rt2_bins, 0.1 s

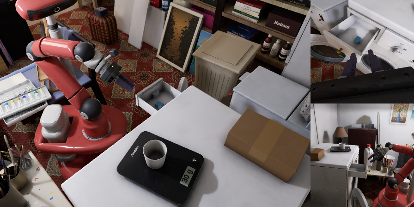R 304 -134 839, 77 -29 -57, -9 -93 35, 31. Camera 413 -860 1511, -1 69 -73, 100 0 -1

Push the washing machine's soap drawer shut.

0 130 140 116 124 130 135 200
